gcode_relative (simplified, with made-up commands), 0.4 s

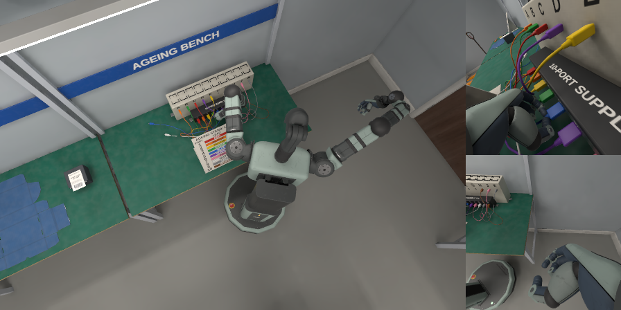R 447 -426 1153, -57 43 -71, 82 18 -55, 10, tips 15 24 91, 14 56 92, 5 36 62, -8 34 55. L 435 376 833, 34 9 -94, 63 -76 15, 0, tips 13 -32 91, 17 -45 92, 6 -38 52, -8 -36 47. Base. Camera -354 183 2523, 30 3 -95, 17 -98 2

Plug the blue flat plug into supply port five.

T1 G91 G1 X-0.4 Y-0.3 Z0.2 A0.0 B0.0 C0.0 S9.5
T2 G91 G1 X-3.3 Y-2.2 Z0.0
T2 M100 (thumb) 0.6 1.3 1.1
T2 M100 (index) 0.1 -2.3 1.4
M100 (base) 0.3 0.2 0.0
